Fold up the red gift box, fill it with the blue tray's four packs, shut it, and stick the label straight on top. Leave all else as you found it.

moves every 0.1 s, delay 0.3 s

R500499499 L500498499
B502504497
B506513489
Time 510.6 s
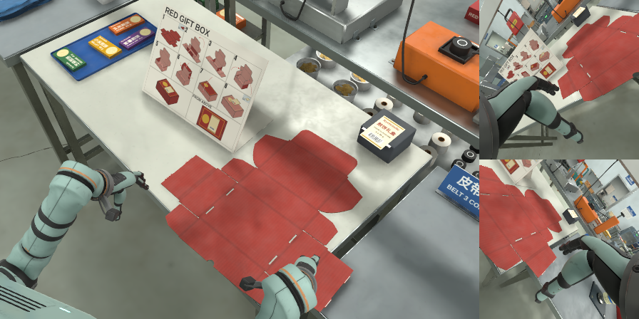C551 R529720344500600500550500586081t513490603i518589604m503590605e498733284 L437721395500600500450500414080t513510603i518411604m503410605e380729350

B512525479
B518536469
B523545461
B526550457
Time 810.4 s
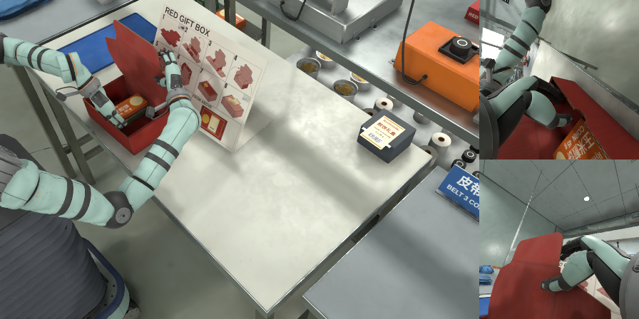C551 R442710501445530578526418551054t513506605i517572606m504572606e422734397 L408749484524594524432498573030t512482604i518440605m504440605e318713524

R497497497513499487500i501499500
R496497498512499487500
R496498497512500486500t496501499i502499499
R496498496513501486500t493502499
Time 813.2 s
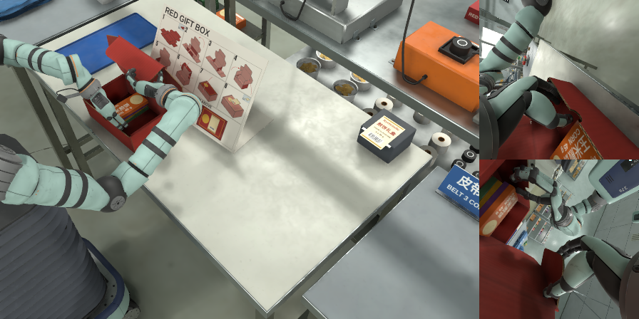C551 R432715498483514598403482486060t504499604i518571606m504572606e418733408 L407750484524594524432498573030t512482604i518439605m504440605e318713524

R508496487t498497499i501498501
R516493475t498497499m501499499
R522492470t497498499i501498500
R525493471m501497499 Li500500499
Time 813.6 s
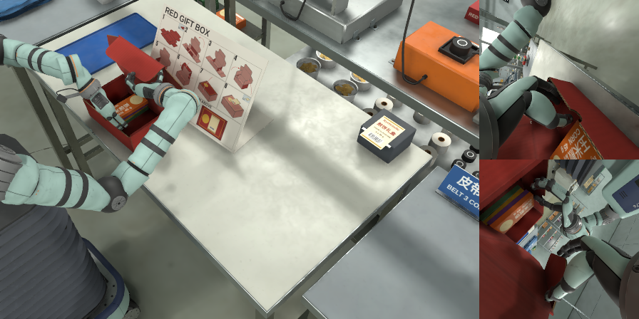C551 R432717497485514598401499485065t500497602i517575605m503573606e418733407 L407750484524594524432498573030t512482604i518439605m504440605e318713524

R526494472
R524495475
R514496485m500500501
Rm499501501 Li500499501
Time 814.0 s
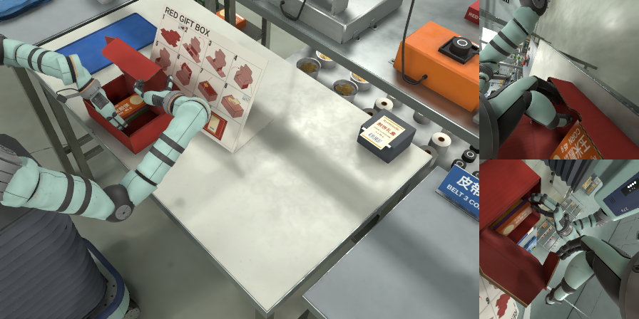C551 R441714486485514598401499485066t497494601i518572605m504572605e425731399 L407750484524594524432498573030t512482604i518439605m504440605e318713524

hold
Rm500501500
Rm500501500
hold
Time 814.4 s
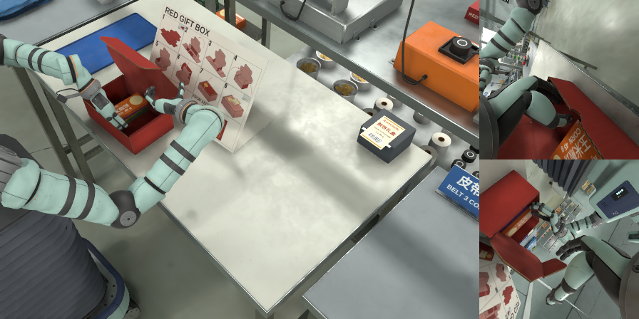C551 R448713479485514598401499485065t497494601i518572605m504571605e429729394 L407750484524594524432498573030t512482604i518440604m504440605e318713524

hold
L499498499
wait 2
R501500499499500500500t515505503i500497500m500497500 L499483501501500499500t501503500i499497500m500497500
R504501500498500500500t516511503i500495500m500495500 L497469506501501497500t501505500i499494500m500495500
R505501500497500499500t512514502i500495500m500495500 L492472517502505493500i500495500
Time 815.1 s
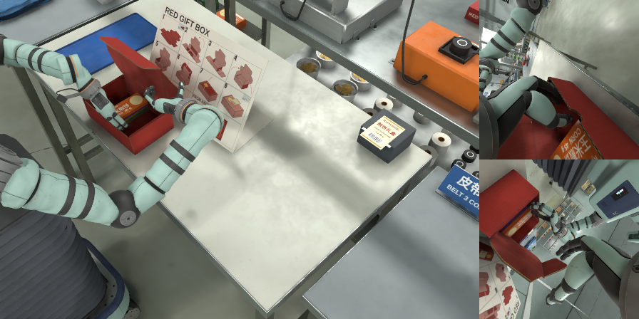C551 R448713479485514598401499485065t497494601i518572605m503572605e429729394 L407750484524594524432498573030t512482604i518439605m504440605e318713524

R504501500497499499500t505513501i500496500m500496500 L487481528503510490500i500498500
R504502501497499499500t502503501i500497500 L483486533504512488500t500501500e463498511
R504501501497500499500t501513500i500490499m500494499 L482489533504512487500
R504501501497500499500t500504500i500499500m500499500 L482490532504512487500
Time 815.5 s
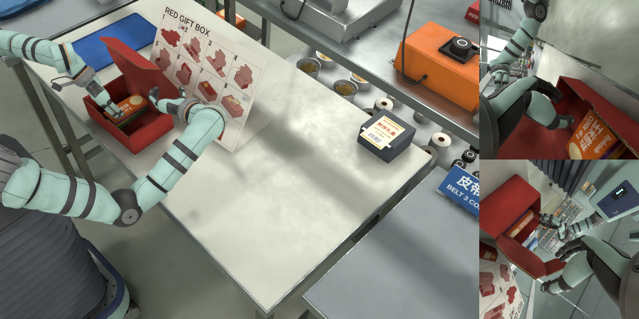C551 R450714479484517597401499484049t512505604i518567605m503567605e430728394 L406740489532591525436501577039t513486604i517434605m504435606e315709528

R505501500498499499500i500502500m500501500 L482489532504512488500
R505502500498499499500 L482489533504512488500
R505501500497500499500 L483489533504512488500
R505501500497500499500 L484489532504512487500
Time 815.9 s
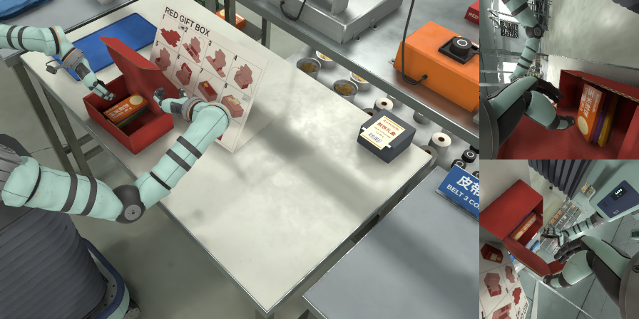C551 R453716480483521596401499483036t513514605i518562605m504564605e433725395 L399735504553582522452507588040t513487604i517434605m504435606e298707532

R505501500497499499500 L484490532504512487500
R505501500 L486490533505512488500
R505502500498500499500 L488490533505513488500
R505502500497500499500 L490490532504513488500
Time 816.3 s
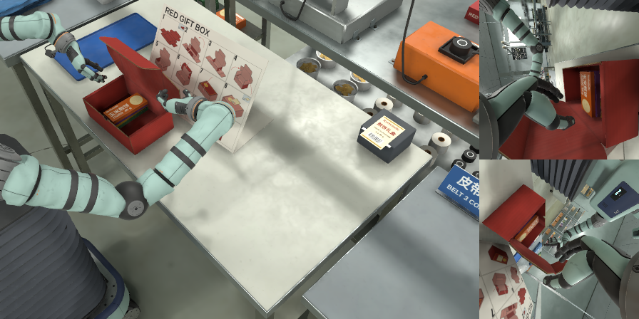C551 R455717480483525595402500482040t513513605i518565605m503566605e435723396 L392730518571569515471510595040t513487604i517434605m504435606e285706532

R505502500497499499500 L492490532504512487500
R505501500497499499500 L495490532504512487500
R505501499497500499500 L497490532504512488500
R505501499497500499500 L500490532504512489500e532498503
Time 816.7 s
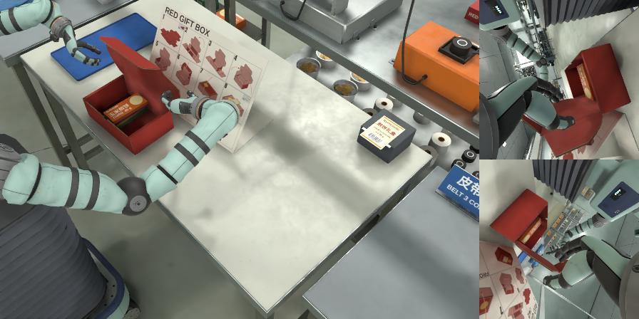C551 R458719480482529594402500481040t513513605i518565605m503566605e437720397 L387726533584554503491507599040t513487604i517434605m504435606e282709531

R505501500498499499500 L502491530504511489500e538498501
L502495517502507493500e527498500
R500499499 L501497504
hold
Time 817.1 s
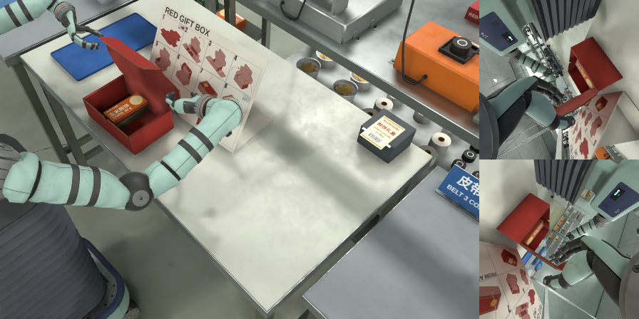C551 R460720481482534592402500480040t513513605i518565605m503566605e438717398 L387721547592537489511502599040t513487604i517434605m504435606e291709531

hold
L499499499
hold
R495498503t500505500i500495500m500495500 L504499495t500495500i501505500m500505500
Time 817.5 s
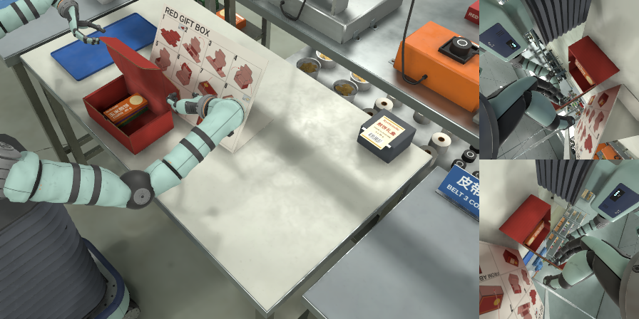C551 R461721481481534592402501480040t513513605i518565605m503566605e439716399 L387721550593534486515500599040t513487604i517434605m504435606e297708532

R488498509 L510498488e510508495
R483498513t500505500m500495500 L514498483i500505500m500505500e513511492
R481498514t500505500i500496500m500495500 L516498482t500496500i500506500m500506500e512509494
R485499511t500505500i500496500m500495500 L513498486i500506500m500506500
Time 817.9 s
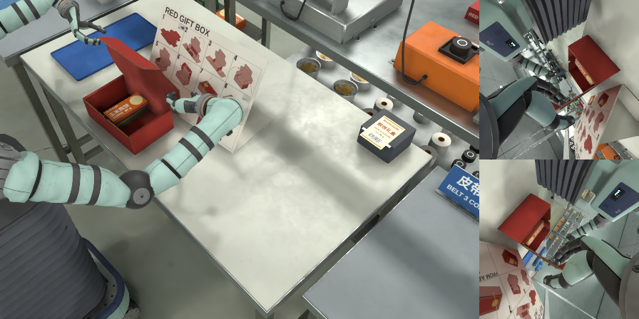C551 R459721482481534592402501480035t513515605i518563605m503563605e439717399 L389721549593534486515501599035t513485604i518437606m504437606e298709531

R493499505t500505500i500496500m500495500 Lt500496500i500506500m500506500
Rt500505500i500496500m500495500 L501498497t500496500i500506500m500506500
Rt500505500i500496500m500495500 Lt500496500i500506500m500506500
Rt500506500i500496500m500495500 Lt500496500i500506500m500506500
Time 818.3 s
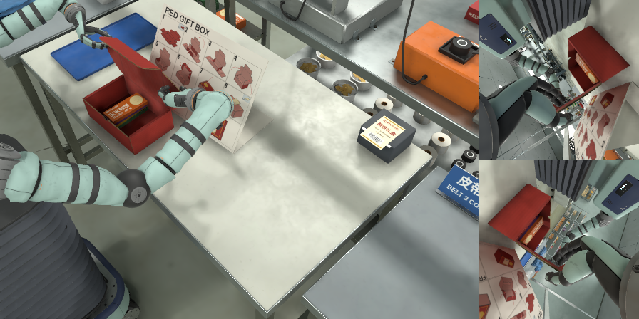C551 R453721488481534592402501480024t513521605i518558605m504557605e435720402 L395721543593534486515500599024t513481604i518444606m504444606e302713529

Rt500506500i500496500m500495500 Lt499496500i500506499m500506499
R499499499t500506500i500496500m500495500 Lt499496500i500506499m500506499
Rt500501499i500495500m500499499 Lt500496500i500506500m500500499
R494499497499504500500i500495500m500500499 L497499495500497500500t500501500m500499500
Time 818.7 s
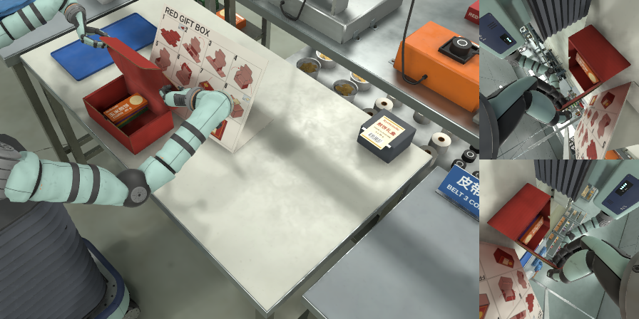C551 R453720488481534592402501480013t513527605i518553605m504551605e435719403 L395721543593534486515500599012t513476604i518451606m504451606e302713529

R487500492499510500500i500495500 L492499487500491500500t500495499i500502499m500503499
R481499489500514500500i500495500 L490499480500486500500t502484494i499508495m500507497
R478498490501515500500i500496500 L490499478501484500500t503473489i499513493m500510496
R478499493500515500500t501511497i499494497m500497499 L494499478500484500500t504472487i499513492m500511494
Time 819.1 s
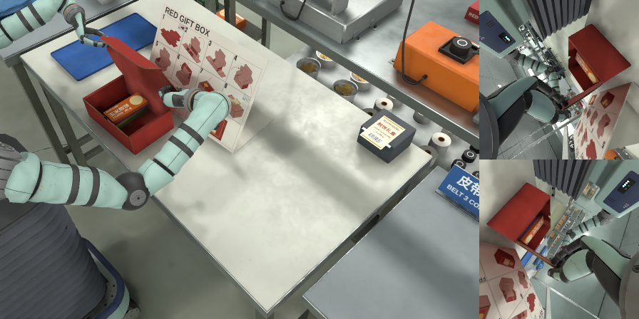C551 R452721487486535593401500484009t513527604i518547605m503550605e435721401 L394721542593534489511501599008t512475605i518457606m504452605e300714528

R479500496499515501500t502523491i499489494m500493497 L498499479500485501500t503475489
R479500500499515501500t503529486i499486491m500491496 L501499479500485501500i502513493
R479499503499515500500t503525488e470519501 L504499478499485501500m502508496
R478499507499515500500i499487493e469516506 L508499478499485501500
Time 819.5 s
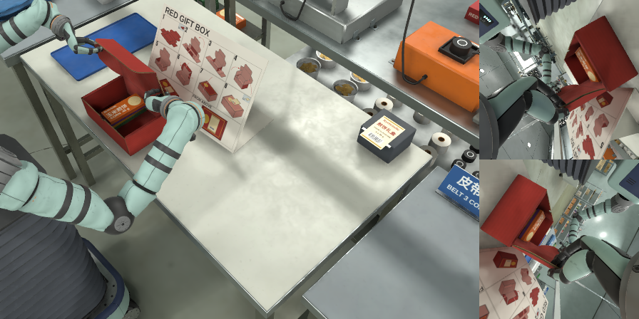C551 R443721483507536593400501508003t513529604i518542604m503548604e425733392 L391721533593535512487500599000t512469603i515460603m502456604e287722522

R479499511499514501500i500486493e475512505 L511499480500486501500i500516492
R481498514500512500500e484507504 L514499482500488500500t501480490i500518490
R484498516500510500500e491504504 L517499484499490500500
R489498513500507500500t502521490i500483491e496501504 L515499488499494500500
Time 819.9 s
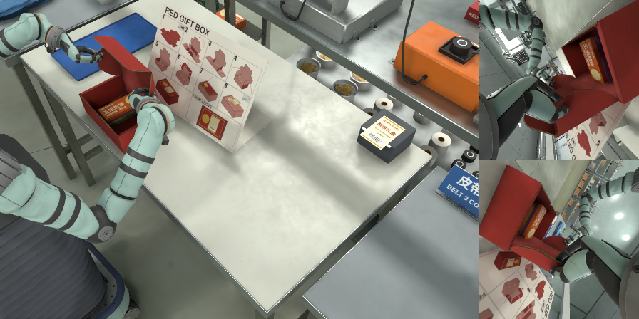C551 R436721485529537588405501531000t512532603i516542603m503544603e412741391 L393721525587537533464500593000t514467602i516456605m503458604e282727518

R493499507e498500503 L508500492500498500500
R495499504e500500503 L503500495t499476489i499517491m500503498
Rt500523489m501499499e501500503
hold
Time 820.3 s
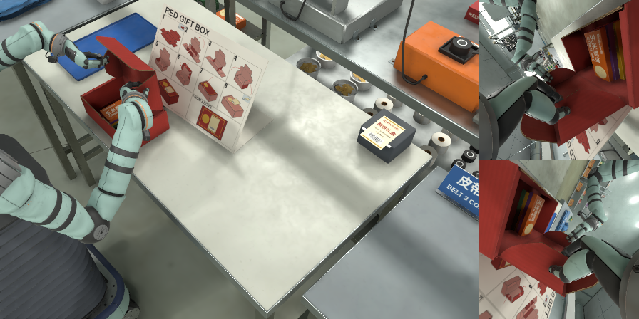C551 R431721490541537583410501544000t515532603i517543604m503543602e408743392 L398721521581537545451500587000t515470603i517457604m504460603e286731514

hold
R494499504 L503500496
R493499506 L505500494
R494499505 Lt498474488
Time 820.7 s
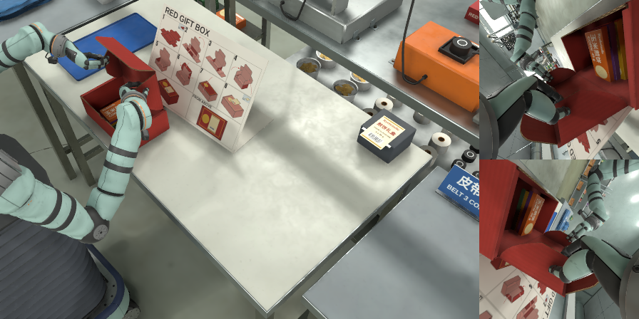C551 R431721490542537583411501545000t515532603i517543604m504543602e407744392 L398721521581537546451500587000t515471603i517457604m503460603e287731514

Rt499525488i499485492
hold
hold
R489505496501495500500 L495507490500509500500
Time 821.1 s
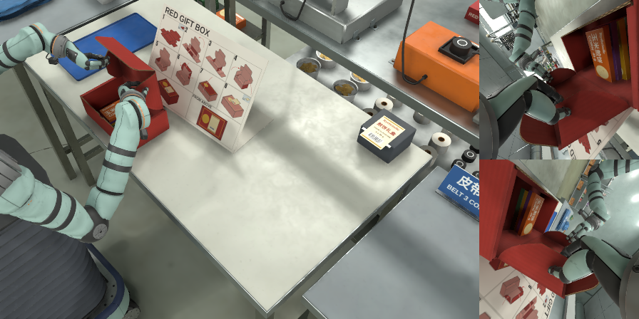C551 R430721490542537583411501545000t515531603i517542604m504542602e407744393 L399721520581537546450500587001t515472604i517457604m503460603e287732513

R482512490502493500500 L488514484501516499500t497473487m501502499
R480516488503491499500t498526488i498486493 L486519483501517498500t502472487i499517491m501504497
R482518488503489499500 L488522485500515498500
R485521490502487500500 L491525487500515499500
R486523492502486500500e495502488 L493527488500514499500
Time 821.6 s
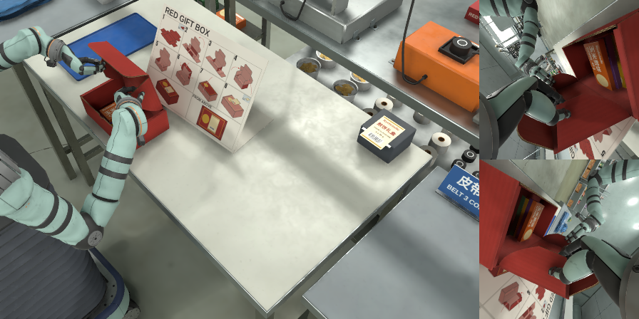C551 R426724487539535585409501542001t512529603i518542604m504542601e404745389 L395724516586534537460500592004t512474604i517456605m504460603e283731513

R488524494502486500500t506529487i499486493m500499499e495501491 L495529490500514499500
R489524496501486500500e500500493 L496529492501514499500
R491525495501487500500t510528488m500498499 L496528494501513498500t500474488i499514493m500508496
R493523495502488500500 L496526495500512498500
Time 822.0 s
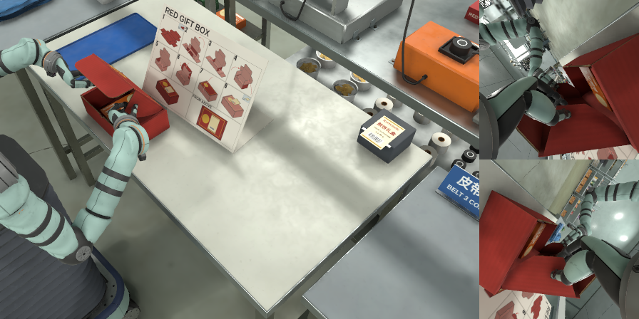C551 R421733481527530591404501529002t506528603i517543604m504542602e399748380 L389734511593530523476500597000t515471604i517460603m504458604e276733510

R494514497501491500500t511526489m500496499 L497517496500508499500
R496505500 Li499517491m501507497
Rt512525489i500483492m500495497 Li498519490
Lt501483492i499518492m500503499
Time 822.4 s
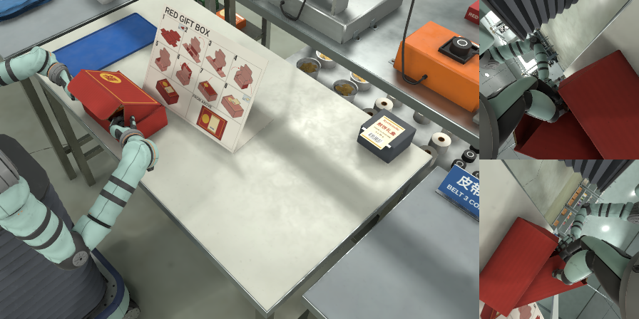C551 R418742479515527595401500515001t505530603i517544604m504543602e397748377 L388744509596528509491500600000t517465602i517459604m504460603e277736506

Rt510520493i500487495m500496498 Lt501482491i498518491
Rt503507498i500496498m500499499 Lt500489496i499511495m499498500
Rt500499500i500500499m500501500 Lt499504500i500497499m498488502
Ri500501500 Lt498514502i500487500m500482503
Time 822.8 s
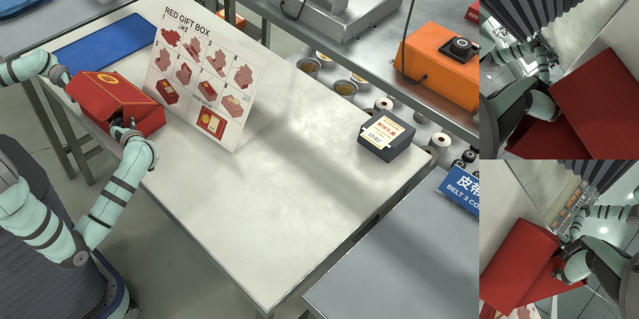C551 R417743479513526596401500513001t505531603i516544604m504543602e398748377 L388746508596527506493500600000t515462602i518457605m505464602e277736506

Rt501499500i500502500m500502500 Lt498515502
Rt501499500i500502500m500503500 Lt497514502i500491500m499490501
Rt503495500i500506500m500507501 Lt497511501i499495500
Rt506493501i501508500m500509502 L500499499t498506501i499496500
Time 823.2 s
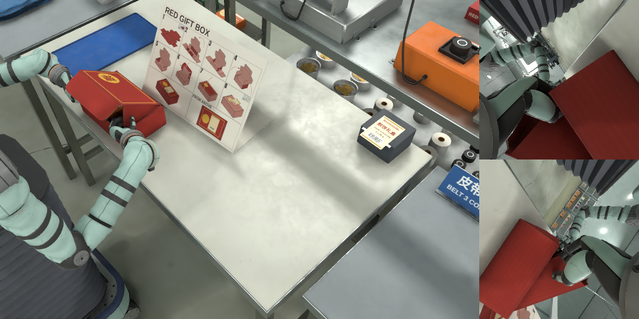C551 R417743479512527596401500512006t504528603i517547605m504545603e398748377 L388746508596528506494500600006t515468603i518450605m504450605e277736506

Rt507495501m500508502 Lt500501500m500499500
Rt505498501m499505501 Lt500498500i500499500
R499498498 L498498499i500501500
R498495489i500501501 L489494498
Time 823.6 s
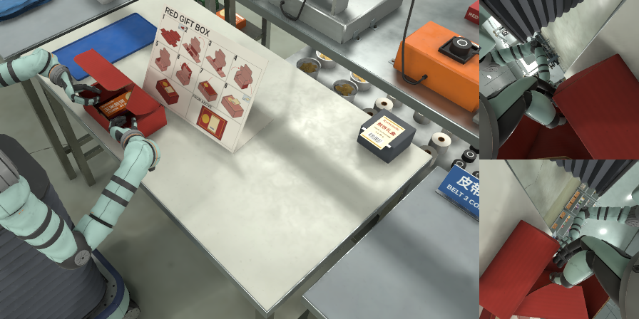C551 R417744479511527596401500511018t508522603i517554605m504553604e398748377 L388746508596528506494500600024t512480604i517443605m503444605e277736506

R496491479 L479490496
R495489475t501501500 L475489495
R495489477m500501501 L477490496
R497493486 L486493497
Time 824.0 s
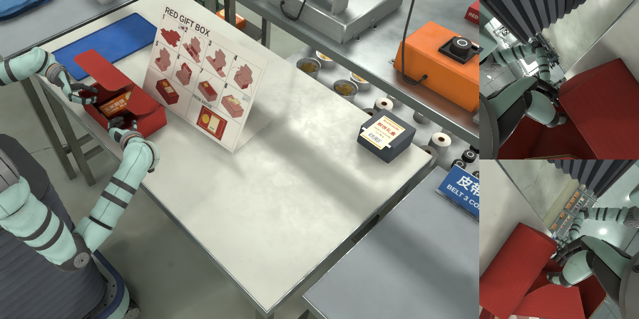C551 R417743476511527596401500511022t512521604i517556605m503556605e398748375 L385744508596528506494500600022t512478604i517443605m503443605e275736506

hold
hold
hold
hold
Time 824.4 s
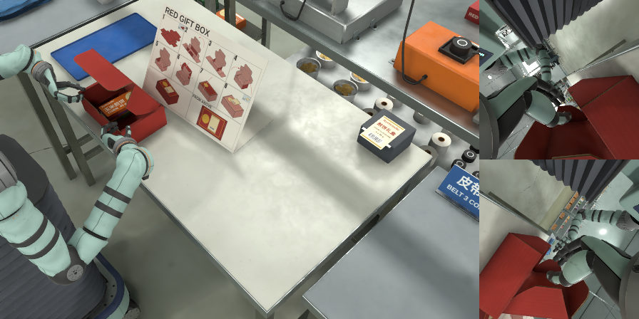C551 R415739469511527596401501511022t512522604i517557606m503557606e398747367 L377741507596528506494500600022t512478604i517443605m503443605e267734505

hold
R500499498
R501499498
hold
